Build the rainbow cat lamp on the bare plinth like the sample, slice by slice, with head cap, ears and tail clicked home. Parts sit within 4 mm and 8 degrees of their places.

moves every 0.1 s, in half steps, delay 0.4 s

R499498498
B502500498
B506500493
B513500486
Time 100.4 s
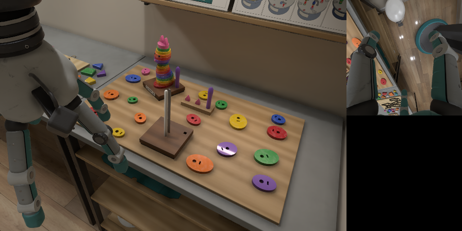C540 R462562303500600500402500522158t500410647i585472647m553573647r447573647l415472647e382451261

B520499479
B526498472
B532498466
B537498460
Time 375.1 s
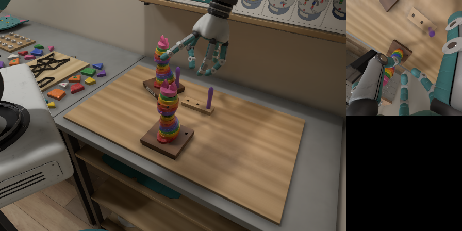C540 R520588408473595482556500417036t500474647i612463629m515521646r485521646l387463629e469481361

R531532522500552511500
R529532522503540507500
R528534521502526506500
R522534517501512502500
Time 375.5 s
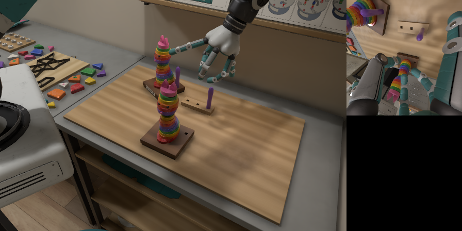C540 R526596413458591496510500400036t500474647i612463629m515521646r485521646l387463629e479491362

R515530511502504499500
R506516504
hold
hold
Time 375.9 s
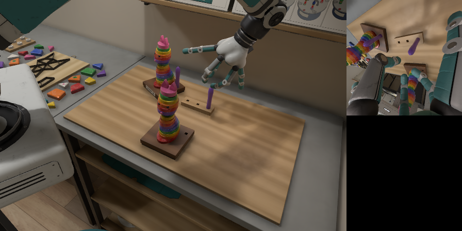C540 R532603419453588510479500402036t500474647i612463629m515521646r485521646l387463629e486501363

hold
hold
R498518496
R498536496
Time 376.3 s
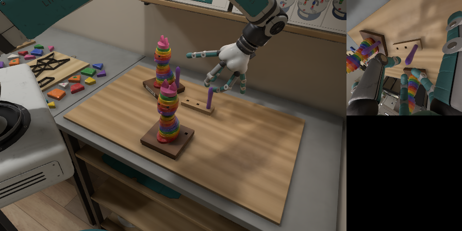C540 R534608421453588512477501403036t500474647i612463629m515521646r485521646l387463629e488505364

R498538496
R498528496
R498514496
hold
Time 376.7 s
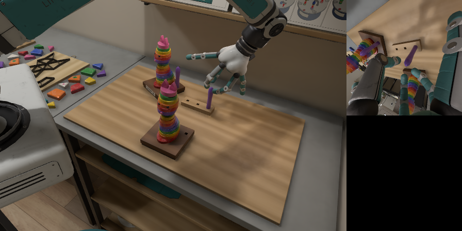C540 R534611421453588512477501403036t500474647i612463629m515521646r485521646l387463629e488505364

R499498498
hold
Rt500503499m499499500r501499500
R499502498t500506499m497496500r503496500
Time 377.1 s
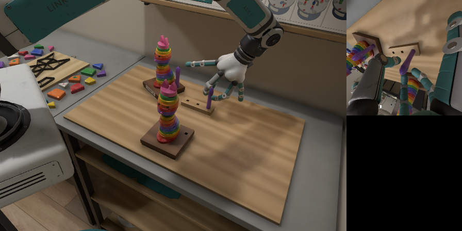C540 R534616421453588512477501403036t500474647i612463629m515521646r485521646l387463629e490509365

R498504496t500506500
Rm497496500r503496500
Rt500504500m497496500r503496500
Rt500505500m497496500r503496500
Rt500505500m497496500r503496500
Rt500505500m497496500r503496500
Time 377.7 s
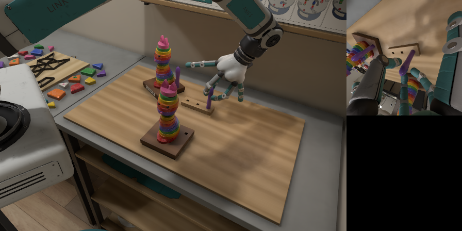C540 R534617421453588512477501403029t500479646i612463629m513519647r486519647l387463629e490509365

Rt500505500m497495500r503496500
Rt500502499m499498499r501499499
Rt500513492i499501502m493490493r507490493l502501502
Rt500525482i497501503m487481485r513482485l504501504
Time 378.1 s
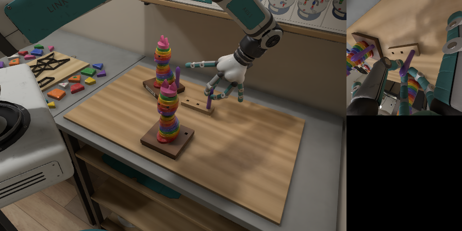C540 R534617421453588512477501403019t500484647i612463629m510515647r489515647l387463629e490509365

Rt500532474i494502505m483476478r517476479l506502505
R499498498t500530476i494502505m483476479r516477480l506502505
R499496498i494502505l508502506
R499490498i494502505m484476480l505501504
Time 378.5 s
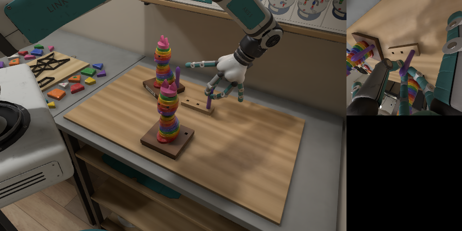C540 R534617421453588512477501403015t500485647i613463629m509513647r491513647l388464630e490509365

R499482498t500529478i494502505
R499474498i494502504r517478481
R498466494i494502504l499500500
R492458482i494502504
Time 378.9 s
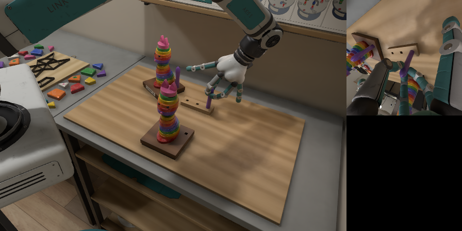C540 R534617421453588512477501403012t500487645i607465634m508513646r491512646l397467638e490509365

R484454463i493502504
R473458436l502501501
R459468409
R449484396i497501501m484475479l504501502
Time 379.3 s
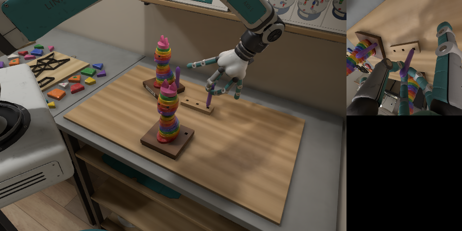C540 R534612421453588512477501403012t500487646i599468640m508513646r491512646l400467640e489506364

R447498396498498501500t500528478i497501501l504501502
R449510411
R452514429i498501501l504501502
R458514453
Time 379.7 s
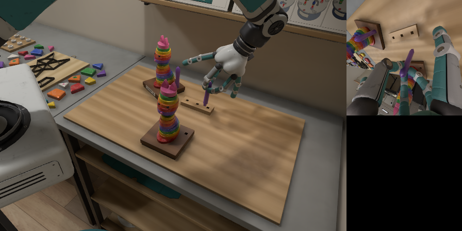C540 R528604408454588512477501403012t500487646i593470643m508513646r491512646l402468641e484492357

R466512471l504501502
R481508486
hold
R499498498
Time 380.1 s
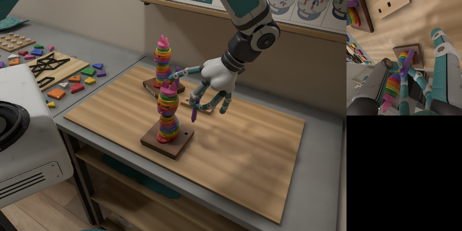C540 R517605389453588511478501403012t500487646i590471645m509513646r491512646l406469643e478482348

Rl502501500
R497500499
R498508501495500498500
R496516502489502494500
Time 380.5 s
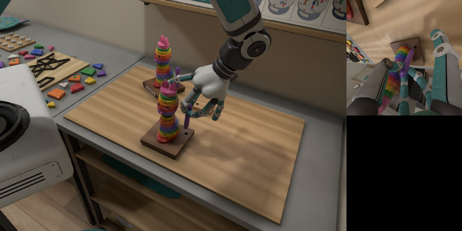C540 R513607385453588511478501402012t500487646i589471645m509513646r491512646l410470645e477480347

R498516501490502496500
R497512499
R499510498
R499508498
R499506498
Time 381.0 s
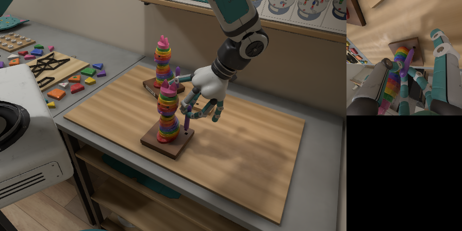C540 R513609385455589508477497403012t500487646i589471645m509513646r491512646l412471645e477481349

R499506498
R499506498
R499506498
hold
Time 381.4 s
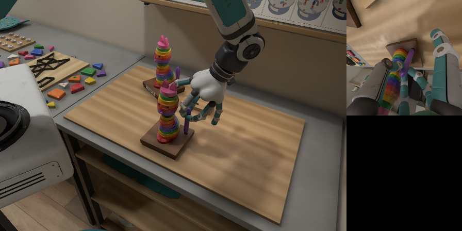C540 R513612386455589506477495403012t500487646i589471645m509513646r491512646l412471645e478482350

hold
hold
R498500496
R499504498
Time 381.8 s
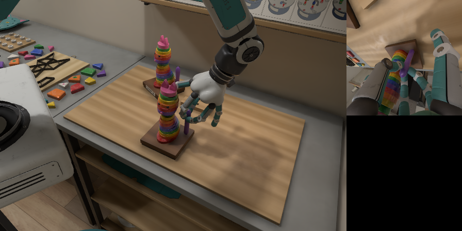C540 R513614386455589506477495403012t500487646i589471645m509513646r492512646l412471645e479483350

R499506498
R499504498
R499502498
R499504498
hold
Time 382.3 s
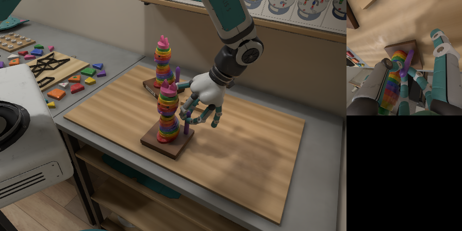C540 R513615386455589506477495403012t500487646i589471645m509513646r492512646l412471645e479483350

hold
R497508497t500528479m485474478
R495512498
R495518498
R493522499
R493524499t500529477m485477481r517478481
hold
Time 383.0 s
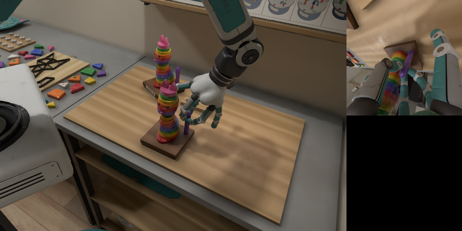C540 R513615386455589506477495403012t500487645i589471645m508513646r491512646l412471645e480484350

R495516498
R497506497
R498500496
R498494496
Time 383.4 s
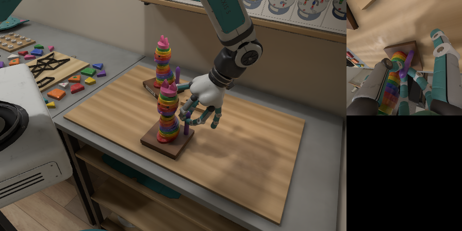C540 R513616386455589506477495403012t500488645i589471645m507513645r491512645l412471645e480484351

R498494496
hold
hold
Rt500515490m491487491r509488491
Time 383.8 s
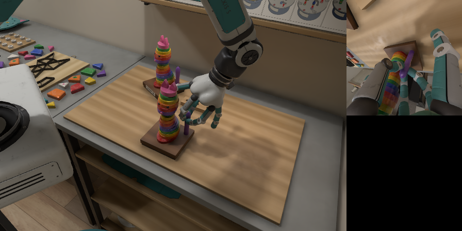C540 R513615386455589506477495403012t500488645i589471645m508514646r491512646l412471645e480484351

Rt500501500m499500500r500499500
Rt500499500m500501500r500501500
Rm500501500r500501500
Rt500500499m500500499r500500499
R499498498t500500499i502499499m500501499r499501499l498499499
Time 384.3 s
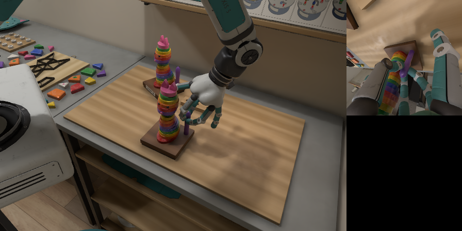C540 R513615386455589506477495403013t500487645i589471645m508514646r491512646l412471645e479484350

Rt500495499i506498497m503504499r497504499l494498497
Rt500489500i513496493m507507500r494508500l485495492
Rt500485501i513496492m508509501r493509501l486496492
Rt500486501i513496491m508509501r493510501l485495490
Rt500488501i512496491m507509501r493510501l490497492
Rt500490500i509497493m507509500r493510500l492498494
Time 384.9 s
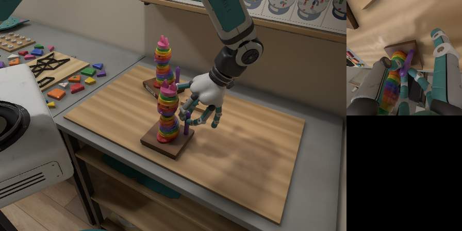C540 R513615386455589506477495403019t500484645i591470644m510516646r489515646l410470644e479484350

Rt500489500i506498495m507510500r493510500l494498495
Rt500489500m508510500r493510500
Rt500489500i502499498m507510500r493510500
Ri503499497m505506500r495507500
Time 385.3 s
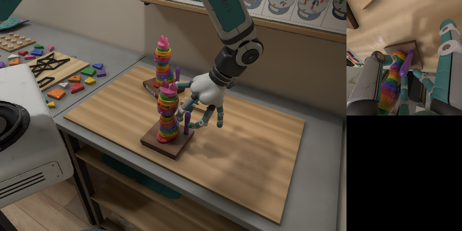C540 R513615386455589506477495403048t500467646i606466635m518526647r482525646l393465634e479484350

hold
hold
hold
hold
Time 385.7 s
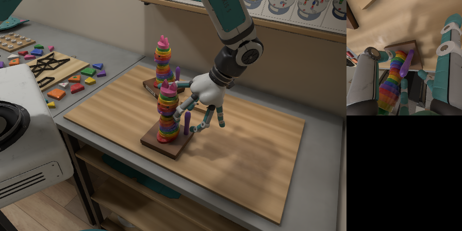C540 R513615386455589506477495403075t500454647i610464631m527537647r474537647l388463629e479484350

R504488498
R511468500
R519446498
R524426496
R528422495
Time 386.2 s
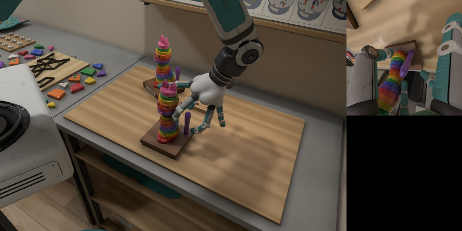C540 R513615386455589506477495403083t500450646i612464630m529540647r471541647l387463629e479484350

R532430493
R536450498
R541474509
R543490514
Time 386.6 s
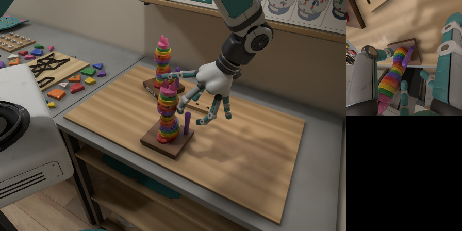C540 R516604386455589506477495403083t500450646i611464630m529540647r471541647l387463629e477480348

R542492512
R531492506
hold
R501498497
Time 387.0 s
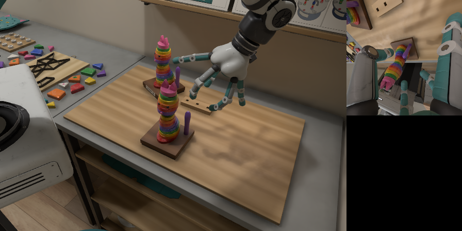C540 R525593386455589506477495403083t500450646i611464630m529540647r471541647l387463629e477479346

hold
hold
hold
hold
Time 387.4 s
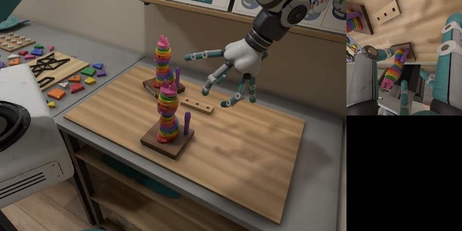C540 R531592388455589506477495403083t500450646i611464630m529540647r471541647l387463629e480483348

hold
hold
hold
hold
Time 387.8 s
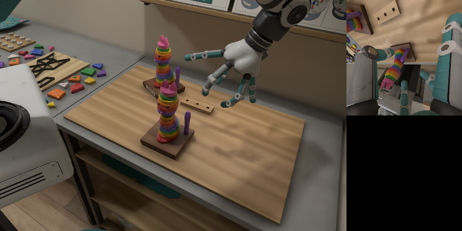C540 R531592388455589506477495403083t500450646i611464630m529540647r471541647l387463629e480483348

hold
hold
hold
hold
